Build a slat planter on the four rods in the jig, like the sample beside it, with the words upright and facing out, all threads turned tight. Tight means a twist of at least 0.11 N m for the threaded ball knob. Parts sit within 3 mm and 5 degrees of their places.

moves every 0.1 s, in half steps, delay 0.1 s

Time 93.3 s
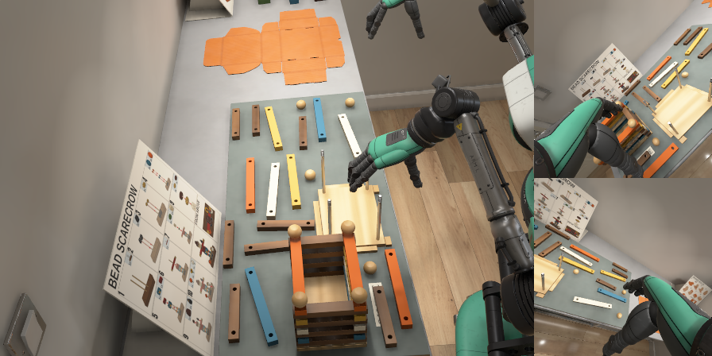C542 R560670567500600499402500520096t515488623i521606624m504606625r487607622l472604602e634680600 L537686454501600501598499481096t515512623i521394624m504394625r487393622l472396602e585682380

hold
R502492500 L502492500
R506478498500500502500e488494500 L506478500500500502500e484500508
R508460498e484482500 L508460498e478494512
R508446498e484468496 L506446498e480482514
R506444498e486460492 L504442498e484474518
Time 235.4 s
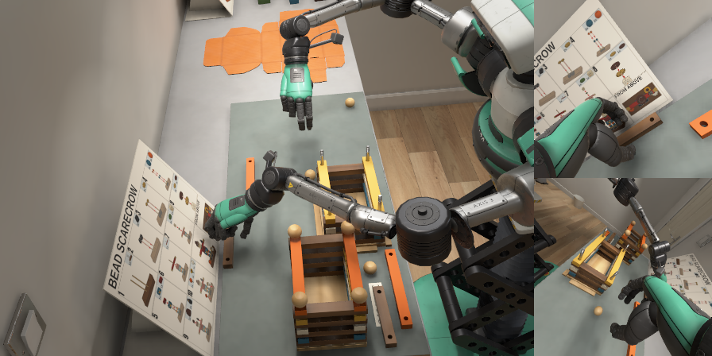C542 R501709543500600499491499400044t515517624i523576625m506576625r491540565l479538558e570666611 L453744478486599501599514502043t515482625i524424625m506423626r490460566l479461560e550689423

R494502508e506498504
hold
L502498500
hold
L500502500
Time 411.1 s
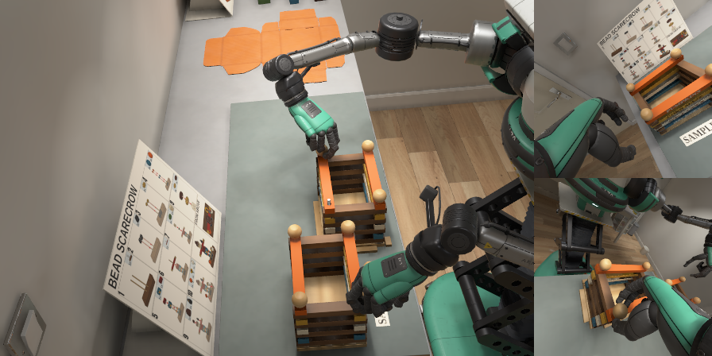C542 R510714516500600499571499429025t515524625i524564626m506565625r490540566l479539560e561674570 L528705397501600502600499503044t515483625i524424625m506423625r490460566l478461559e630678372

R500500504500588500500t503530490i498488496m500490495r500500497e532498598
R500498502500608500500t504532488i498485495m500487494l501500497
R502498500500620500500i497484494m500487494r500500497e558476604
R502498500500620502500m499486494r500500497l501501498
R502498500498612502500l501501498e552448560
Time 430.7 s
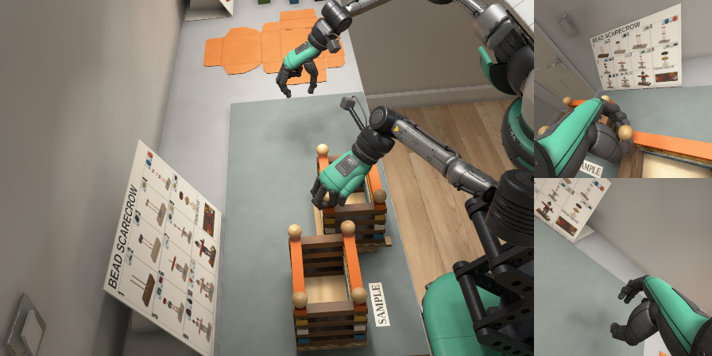C542 R499710575499600498400499497044t515517624i524576625m507577626r490540566l479539560e598663618 L511714473488597521587500550022t515472624i524435625m507435625r490457556l478458551e582658402

L496502500502602500500e534534454
L496502500502598500500
L496502500502594500500
L496500502500594500500
L496500502502596500500e466554520
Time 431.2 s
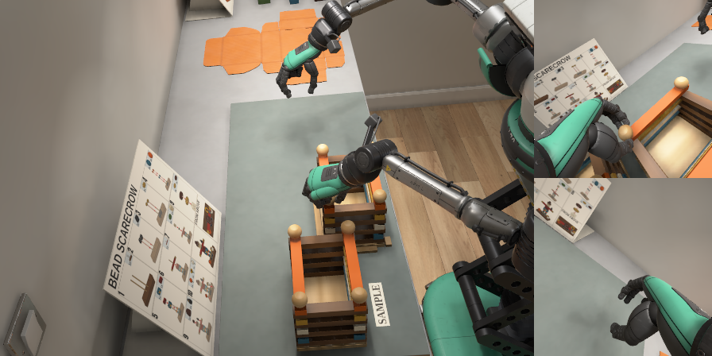C542 R499710575499600498400499497044t515517624i524576625m507577626r490540566l479539560e598664618 L511714473509597523594499467022t516472624i524435625m507435625r490457556l478458551e588667392

L498500502502600500500
L498502502502604500500
L498502504500606500500
L498500506500608500500e432510606
L500502506500606500500
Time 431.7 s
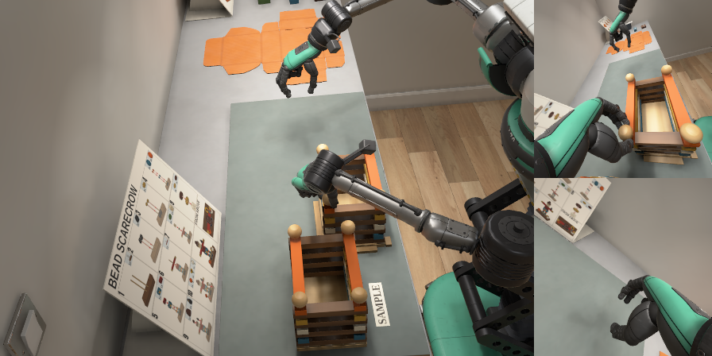C542 R499710575499600498400499497044t515517624i524576625m507577626r490540566l479539560e598663618 L511714473524597508535499406022t516472624i524435625m507435625r490457556l478458551e576677403

L502500504500594500500e450488622
L502500504500574500500
L502500502498542500500
hold
hold
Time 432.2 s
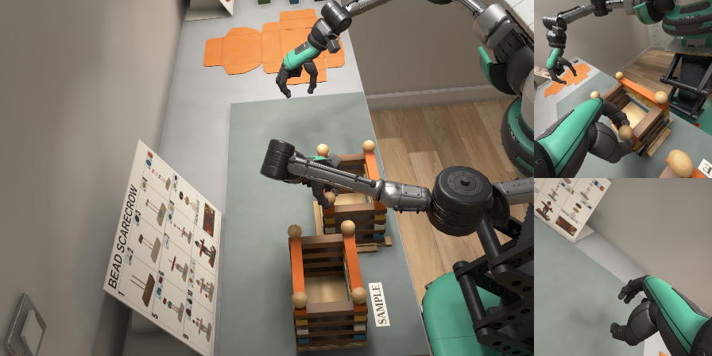C542 R499710575499600498400499497044t515517624i524576625m507577626r490540566l479539560e598663618 L511714473525597493466502406022t516473624i524436625m507436625r490457556l478458551e565676429

L500500498498496502500t501487497i499506498m499504499
L500500498498490502500t501494499i499503499m500502499
L500498498500474508500t500501500i500499500m501500500
L502498496500452514500m501499500e532496402
L504496496500424518500t500501500i500498500m500498500
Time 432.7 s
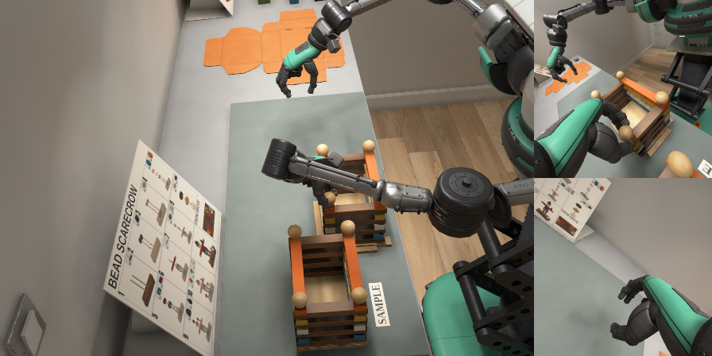C542 R499710575499600498400499497044t515517624i524576625m507577626r490540566l479539560e598663618 L511714474523597493472500404024t516474624i524435625m507435625r490457556l478458551e566676425

L504496494500400518500t500502500i500498500m500498500
L504496496498390518500t501504500i500496500m500496500e578478384
L504498498496392516500t500504500i500495500m500495500r500502504l500502503
L504498502494398514500t500502500i500496500m499495500l500501503
L502498504494402512500m499497500r500502507l501502506e534450474
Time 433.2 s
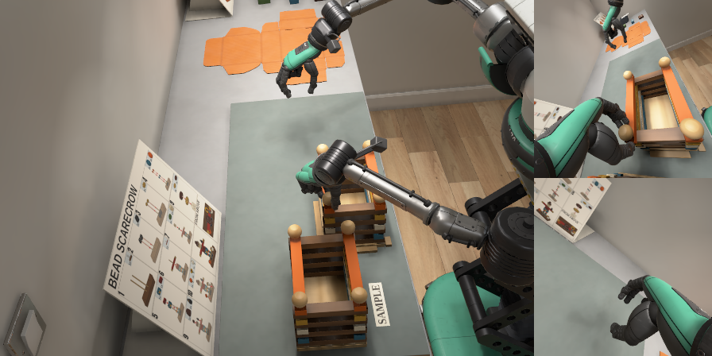C542 R499710575499600498400499497044t515517624i524576625m507577626r490540566l479539560e598663618 L511714473510599503550498413033t516478624i524430625m507430625r490457556l478458551e581672397

L502498502492404510500r500500504l501501503
L502498500494400506500r500500502l501502503
L500496500498394502500r500500502l501501503
L500498500500388500500e466458560
L498498500498382500500r500500502
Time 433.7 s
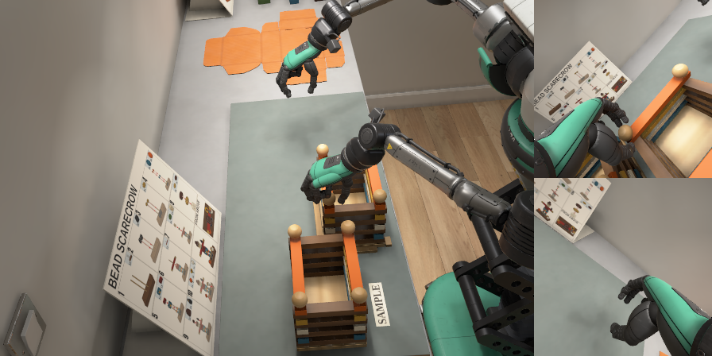C542 R499710575499600498400499497044t515517624i524576625m507577626r490540566l479539560e598663618 L511714473501600502598499483036t516479624i524428625m506428625r490459563l479461557e584661398

L498498500498378500500r500500502l500500501e452464594
L500500502498378500500
L500500500498378500500r500501501
L502502500498378498500e460498608
L504502500498378498500e476480616
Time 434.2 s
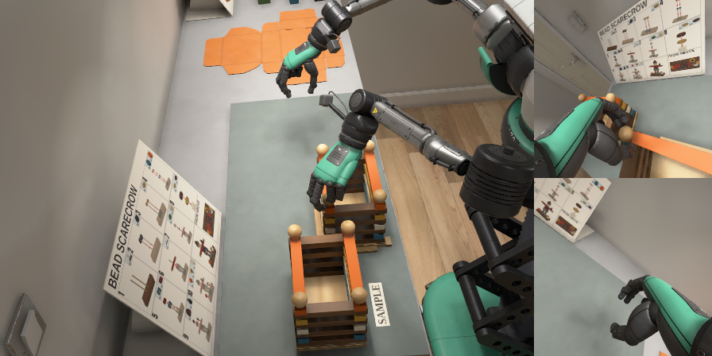C542 R499710575499600498400499497044t515517624i524576625m507577626r490540566l479539560e598663618 L511714473498600502565500576036t516479624i524428625m506427625r490459566l479461559e573655419

L504498502500380498500e480490612
L502496504500390500500
L500498502500406500500e486526566
L500500500500440500500
hold
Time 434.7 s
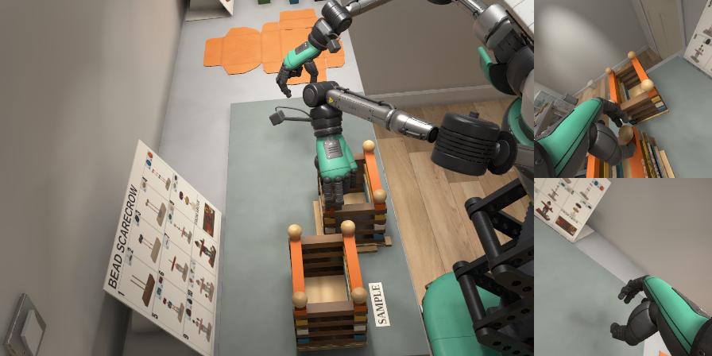C542 R499710575499600498400499497044t515517624i524576625m507577626r490540566l479539560e598663618 L511714473498600500473500596036t516479624i524428625m506427625r490460566l479461559e567656443

L502498500500496500500
hold
Lt499498500i500501500m500501500
L500502500500502500500t499495500i500505500m500505500
L502502500500504498500
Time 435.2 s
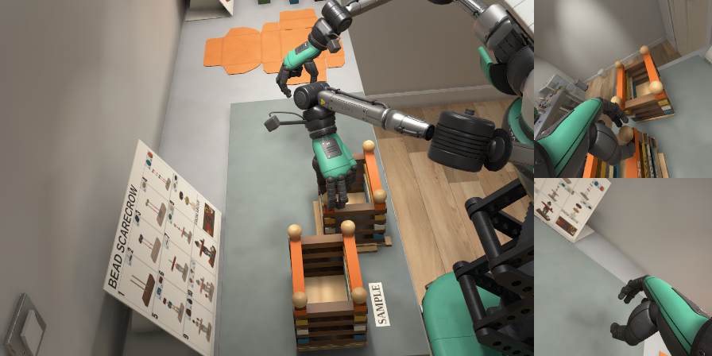C542 R499710575499600498400499497044t515517624i524576625m507577626r490540566l479539560e598663618 L511714473498600499462500593036t515478624i524428625m506428625r490460566l479461559e567657445

L502500498500506498500t500496500i500505500m500505500
L502500500500508500500t500496500i499505500m500505500
L500500500500510500500t500501500i500505500m500505500
L500498500500514500500i499500500m500502500
L500498500500534500500t500494499i499502499m500501499
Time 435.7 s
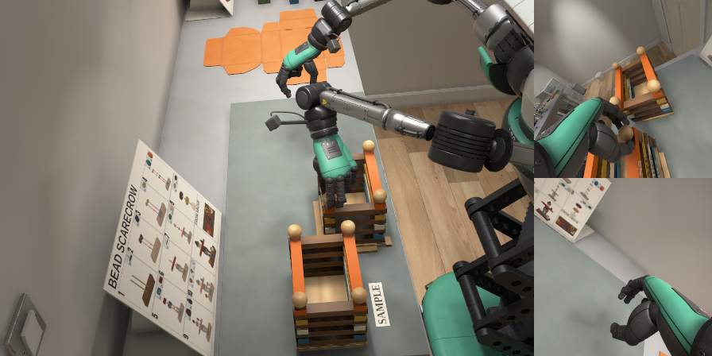C542 R499710575499600498400499497044t515517624i524576625m507577626r490540566l479539560e598663618 L511714473499600499467500594025t515475625i524435626m506434625r490460566l479461559e567656444

R500500500 L500498500500558500500t501488497i499504498m500504498r500500497l500499498e514470466
L500498500500586500500t501486497i499506499m500505498l501500497
L500498498500608500500i499506499m500506498r500500497l501499497
L500498498500620500500t501487497i499507499m500507498r500500497l501499497e536466408
L500498498502622500500i499507498r500500497
